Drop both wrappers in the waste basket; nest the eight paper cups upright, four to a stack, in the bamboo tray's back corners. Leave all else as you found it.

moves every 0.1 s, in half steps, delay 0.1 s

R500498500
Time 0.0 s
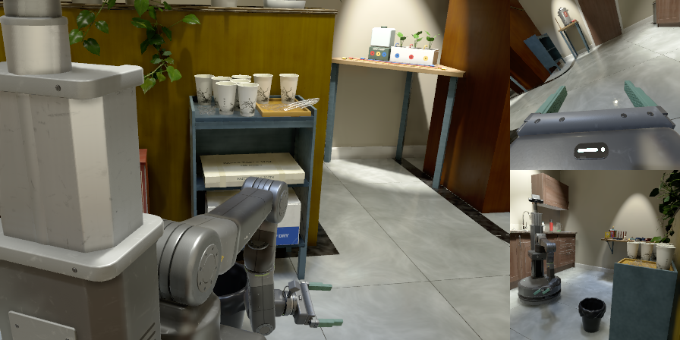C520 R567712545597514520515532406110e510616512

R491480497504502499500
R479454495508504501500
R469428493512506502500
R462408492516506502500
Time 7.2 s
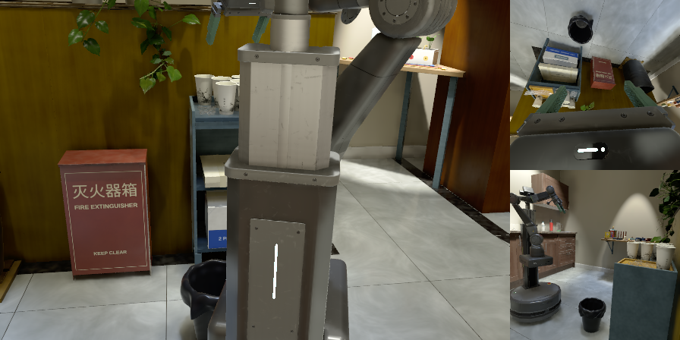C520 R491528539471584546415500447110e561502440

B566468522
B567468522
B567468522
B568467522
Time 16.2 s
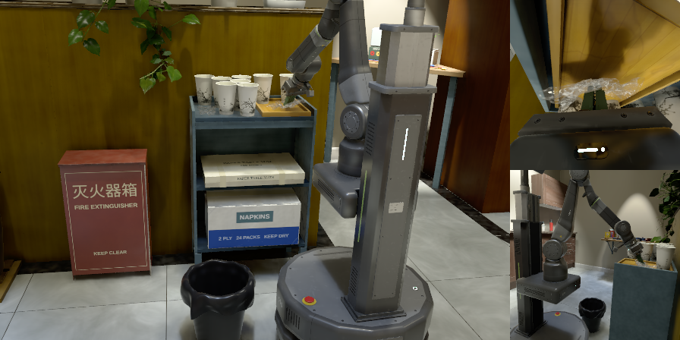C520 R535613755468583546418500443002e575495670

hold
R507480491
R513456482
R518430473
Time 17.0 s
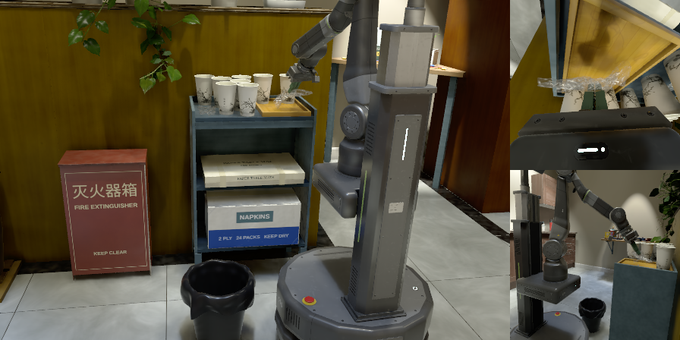C520 R540595747468583546418500443002e587491652

R507458469
R504480483
hold
R500500502
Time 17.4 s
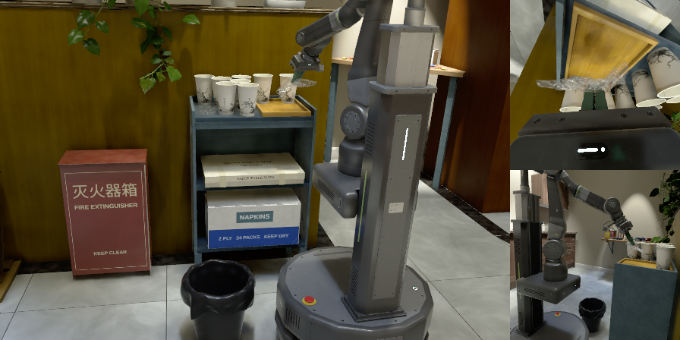C520 R541586740468583546418500443002e595490642

hold
hold
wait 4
R480478489500494500500
R460454478500488500500
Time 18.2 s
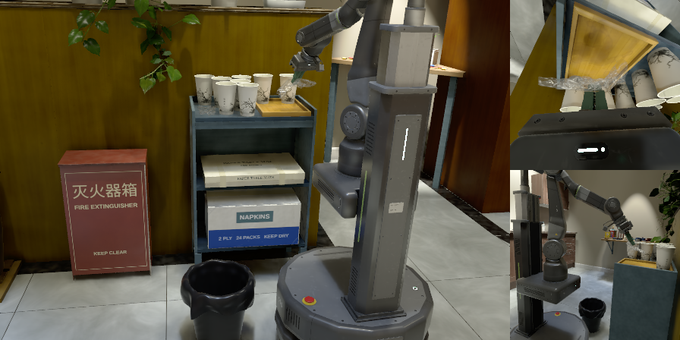C520 R541585740468583545418500442002e595490641

R442438466500482498500
R431432458498478498500
R424432451498476500500
R423438443498474500500
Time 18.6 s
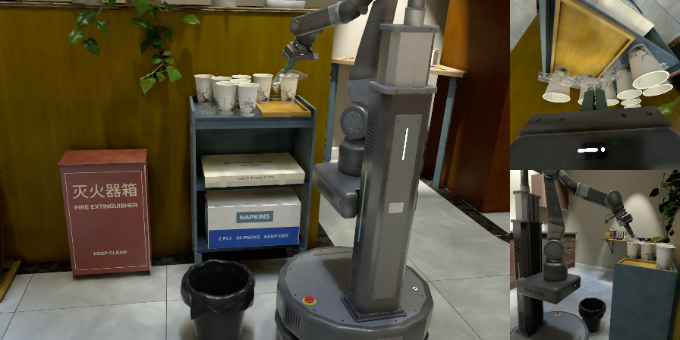C520 R528572732463584540427500432002e600490637

R422450437498472500500
R421460429498472498500
R420476423498470498500
R423492417498468500500
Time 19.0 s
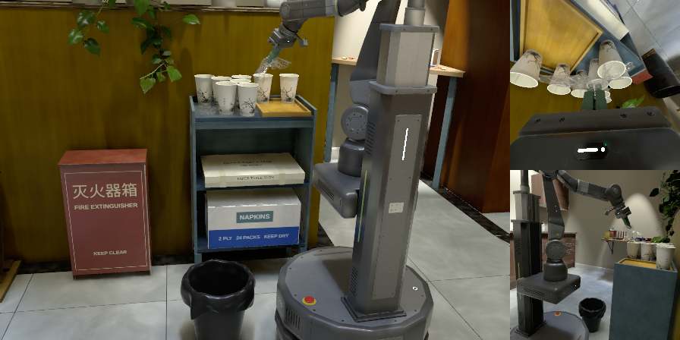C520 R513562720457584533440501420002e601490638

R428510412498470500500
R432524411498470500500
R440542412498470498500
R447554415498472498500
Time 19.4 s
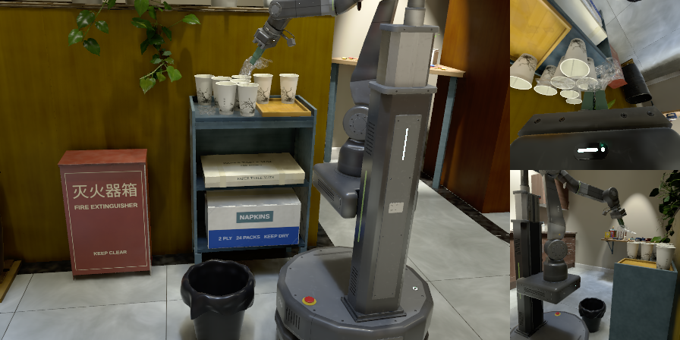C520 R497563702452585522459501409002e600490640

R453564418498476500500
R460574421498478500500
R467580426500478500500
R471586430500480500500
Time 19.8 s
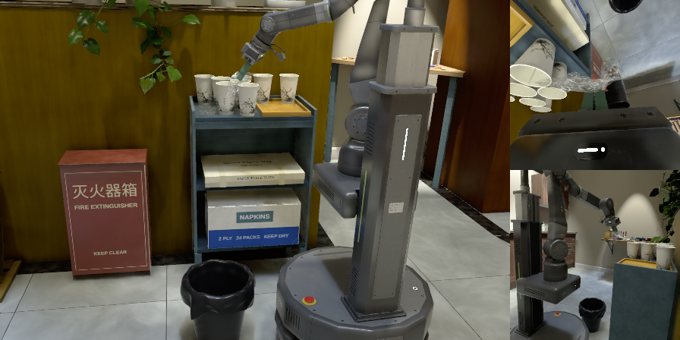C520 R486579682450586511478500402002e592490643

R476588435498482500500
R479592439498482500500
R483594442500484500500
R485596444500486500500
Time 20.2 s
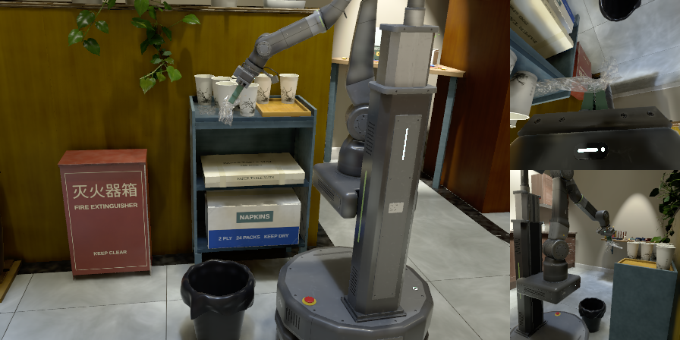C520 R481595670449586505490500400002e582491644

R488596445498486500500
R488598449498486500500
R491598453500488500500
R491600455500488500500
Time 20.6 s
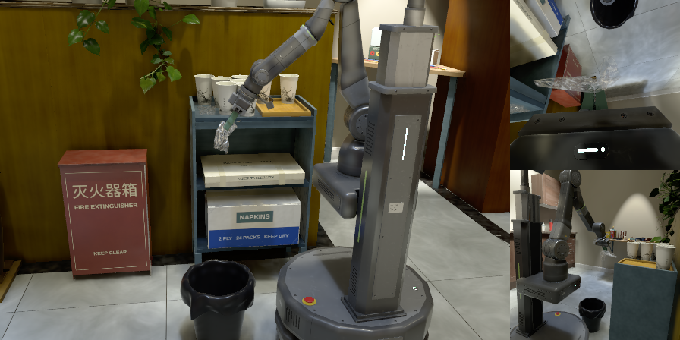C520 R477619657449586499502500400002e559496641

R493600455500488500500
R493602456498490500500
R496602458498492500500
R498602460500490500500
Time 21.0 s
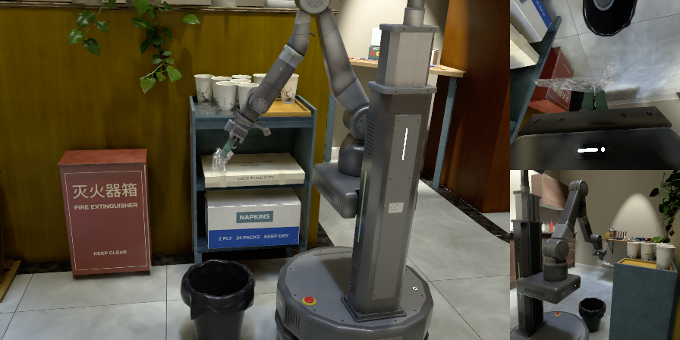C520 R475638648449586496509500400002e541504638

R498602462500490502500
R497604464500492502500
R499604466500492500500
R499604470500492500500
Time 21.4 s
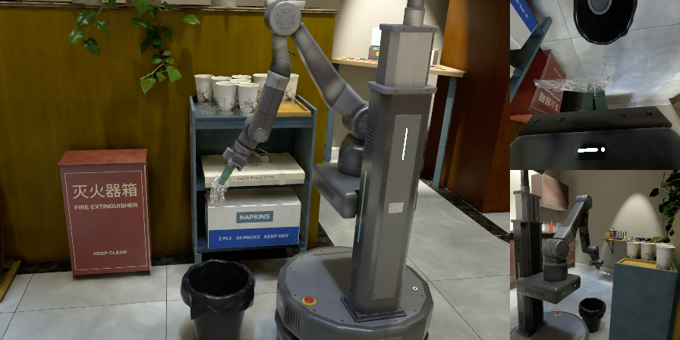C520 R474661640449586492515500401002e520521631

R500606472498492500500
R498606472498494500500
R498606474500494500500
R500606476500494500500
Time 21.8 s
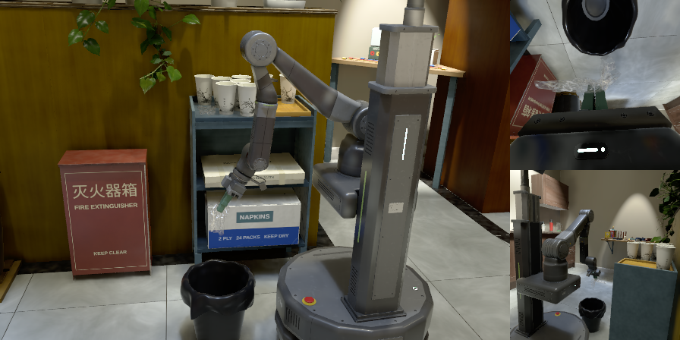C520 R474684634450586489520500402002e503543623

R501606480500494500500
R499606480
R500608484500496500500
R502608486500496500500
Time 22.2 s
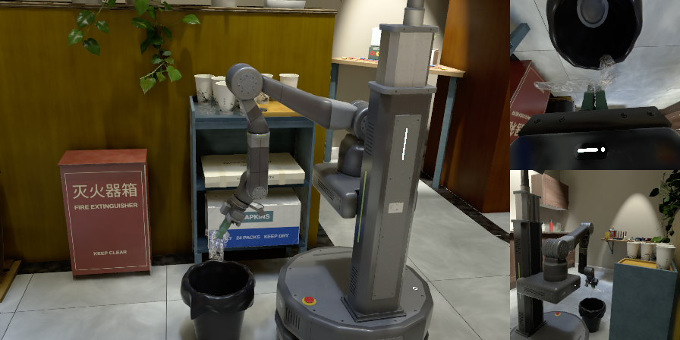C520 R473708629450586488524500403002e494567617

R500608488
R500604490500498500500
R501584494
R501560496500498500500
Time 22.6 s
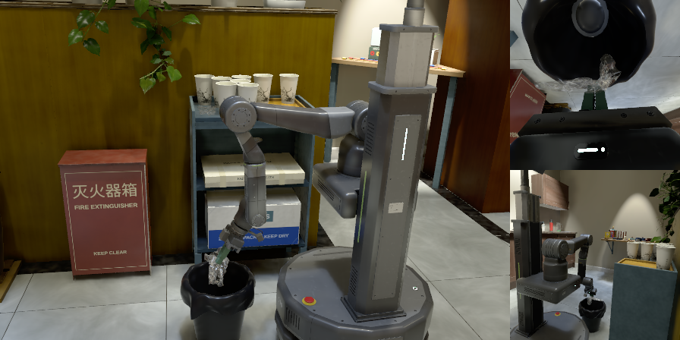C520 R473734626451586487526500404002e490596613

R502532498
hold
hold
R500498500
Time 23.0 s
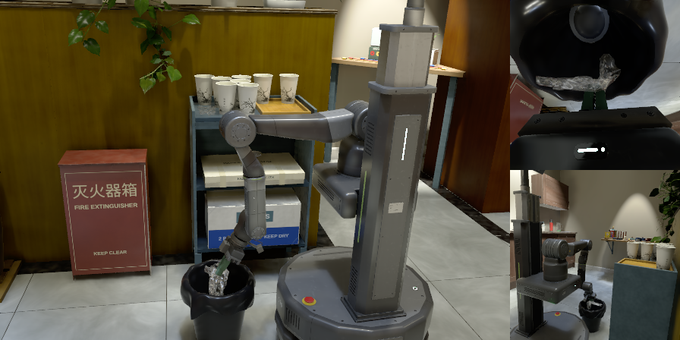C520 R473740625451586486527500404002e490600613

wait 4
R500500500498500500540
R500502500498500500540
R500502502500500502540
R500500502500500502540
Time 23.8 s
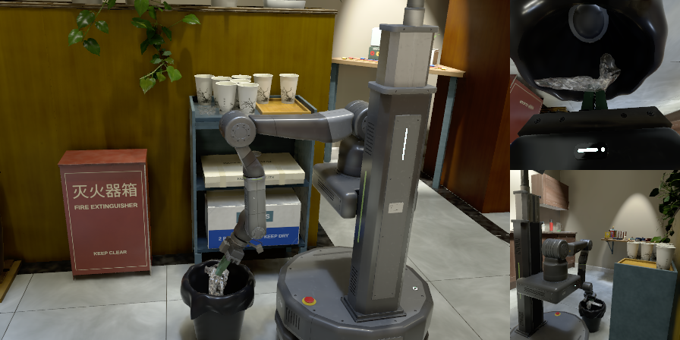C520 R473740625451586486527499404002e490600613

R502500500500500500540
R502494502
R499470506500500500483
R496440511500502500500
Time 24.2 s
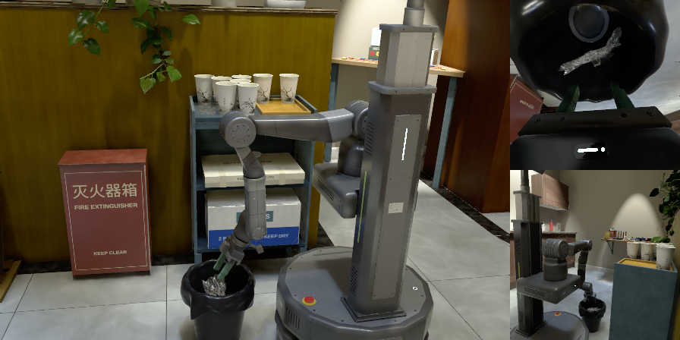C520 R473740625451586486527500404061e490600613

R491412518500504500500
R489396524500506500500
R488392530500508500500
R485394537500510500500
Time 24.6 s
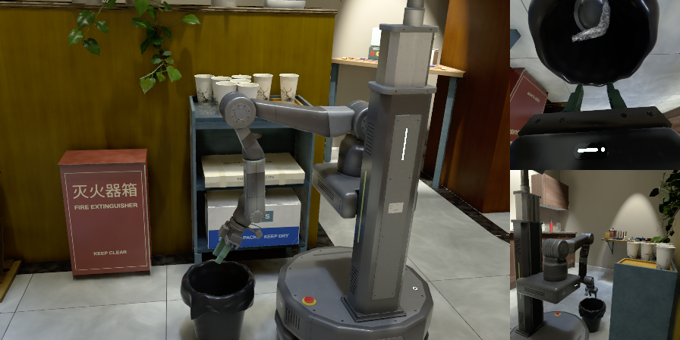C520 R472723629450586487524500403044e490583617

R482396541500510500500
R480398543500510500500
R481398545500510500500
R481398545500512500500
